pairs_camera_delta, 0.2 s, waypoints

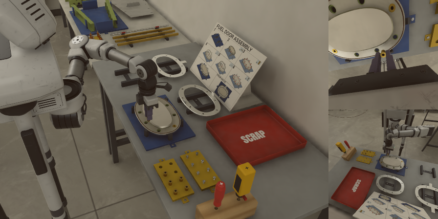R -66 25 1323, 0 79 62, 40 56 -72, 16. Base. Camera 1788, 1 -79 -62

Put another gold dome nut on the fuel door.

position x=-22 y=-28 z=+36 rotation rx=+0.2 ry=-0.1 rz=+0.1 grip=-16 | base forward=+0 left=+0 turn_left=+0.0
